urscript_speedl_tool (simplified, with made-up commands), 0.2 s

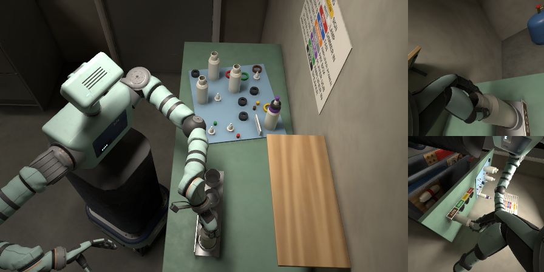R -305 1059 239, 76 53 -37, 44 0 90, 81, tips 13 -10 103, 18 89 104, 3 90 105. L 19 1129 360, 0 100 0, -66 0 75, 26, tips 14 -19 104, 20 -56 105, 6 -58 105. Base. Camera 1306, 0 83 55, 100 0 0

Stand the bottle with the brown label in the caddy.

right: speedl(in_tool([0.000, 0.000, 0.000, 0.00, 0.00, 0.00]), a=5)
right: rq_move(0)
right: set_thumb([0.000, 0.000, 0.000])
right: set_index([0.000, 0.000, 0.000])
right: set_middle([0.000, 0.000, 0.000])
left: speedl(in_tool([0.000, 0.001, 0.025, 0.00, 0.00, 0.00]), a=5)
left: rq_move(220)
left: set_thumb([0.000, 0.000, 0.000])
left: set_index([0.000, 0.000, 0.000])
left: set_middle([0.000, 0.000, 0.000])
set_base([0.000, 0.000, 0.00])
